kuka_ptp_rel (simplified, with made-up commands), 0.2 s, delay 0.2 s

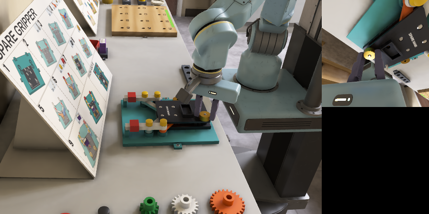R joints -72 33 -30 98 3 63 136, 382 402 900, 0 1 -100, 87 -49 0, 25. Torso joints 416. Camera 583 1030 1337, -14 -82 -55, -99 12 7

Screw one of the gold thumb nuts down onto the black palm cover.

PTP_REL {A1 -0.23, A2 0.13, A3 -0.31, A4 -0.06, A5 0.10, A6 0.21, A7 1.17}
GRIP(16.8)
